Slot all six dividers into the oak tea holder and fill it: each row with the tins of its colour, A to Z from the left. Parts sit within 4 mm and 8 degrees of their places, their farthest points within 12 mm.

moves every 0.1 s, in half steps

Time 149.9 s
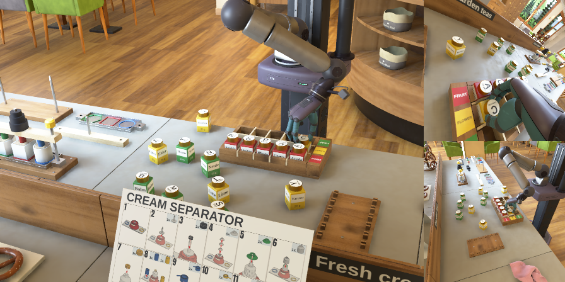C528 R568697612500600497407499464031t515521624i524566626m506567625r490543556l478542551e519601639

hold
R500500503t501510499i499494499
R500498503t500503500i500498500m500499500
R500496503t500499500i500501500m500501500
R500492503t500497500i500503500m500503500
R500484503t500495500i500505500m500505500
R497474503t500487499i500517499m500515499r500498503l501498502
R491460502t500491500i500514500m500513500r500499503l501497503
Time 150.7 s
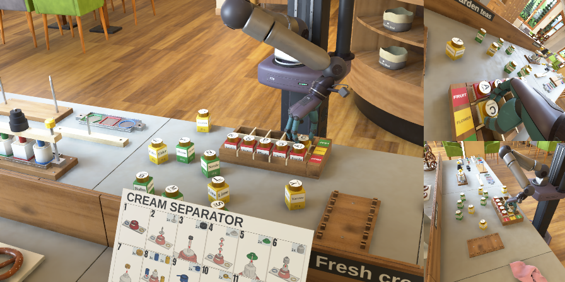C528 R568695612500600497407499464046t515513624i524574626m506575625r490542557l478541552e519599640

R477448504500502500500t500496500r500498506l501498506
R446444508500506500500t500501500i500502500r500500504e458462571
R411448511500508500500r500500502l500500503e439462601
R384460513500510500500r500500502l500500502e431468619
R373472515500512500500r500500502e436474625
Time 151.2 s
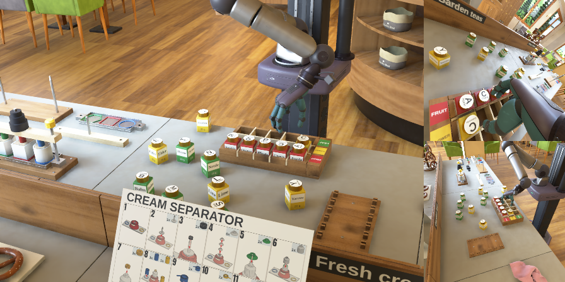C528 R555684613500600497405499468058t515510624i524583626m506583625r490541563l478539558e509591657

R369482514500514500500r500500502l501500502e445482622
R367490515500514500500r500500502e455488619
R367494515501512502500l500500501e464492614
R367496515501512502500r500499501e471498604
R367498515501512502500e476502595
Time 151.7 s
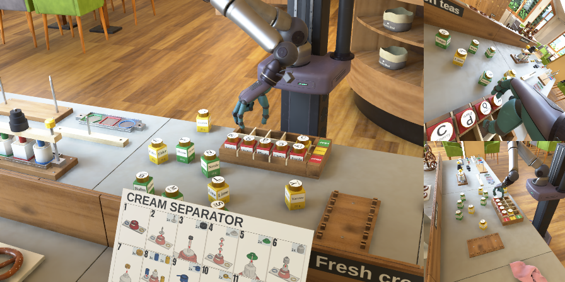C528 R529682616500600498403500477058t515510624i524583626m506583625r490541565l479539560e499588683

R366500513500514500500e481504585
R366504513500514500500e486508576
R367506515500514500500e488512566
R369506514501512502500e489516555
R369506514501512502500e488518545
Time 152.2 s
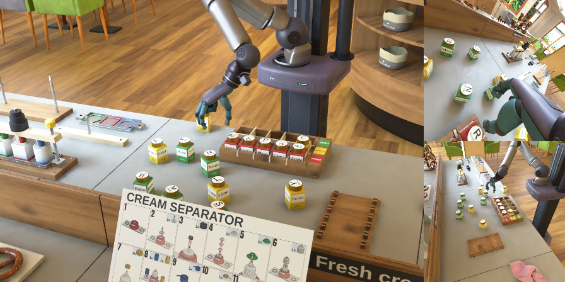C528 R496683619500600499401500487058t515510624i524583626m506583625r490540566l478539560e496590699

R369508514501512502500e487520537
R369510514500512500500e487524530
R369512514500514500500e484528522
R371518514500514500500e482532513
R379524513500512503500e483534504
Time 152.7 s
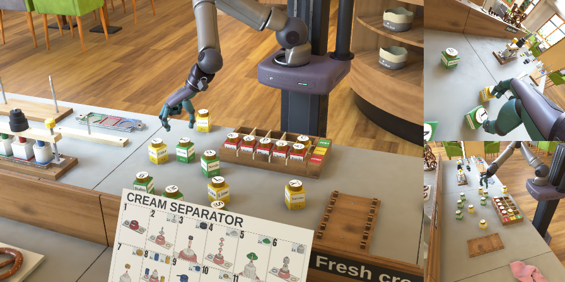C528 R467685621501600500400501497058t515510624i524583626m506583625r490540566l478539560e493596705

R390532514500510503500e480540499
R420536509500508503500
R450536506
R479526503
R493512501
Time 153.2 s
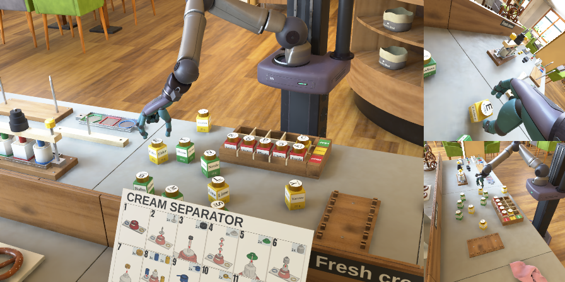C528 R450692623500600500400500502058t515510624i524583626m506583625r490540566l478539560e489603705

hold
hold
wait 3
R504498502
R506498500
hold
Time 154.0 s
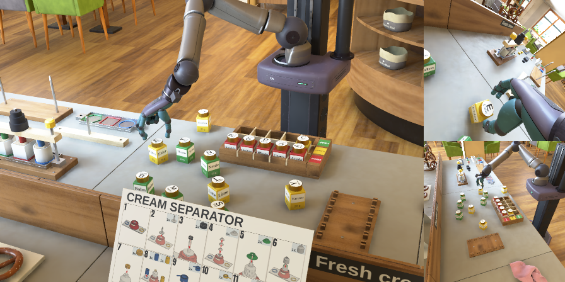C528 R450693623500600500400500502058t515510624i524583626m506583625r490540566l478539560e489603704

R503498500
hold
hold
R502512499500498500500t500506500i500495500m500495500
R500526497502496499500
R500534497t500505500i500495500m500495500
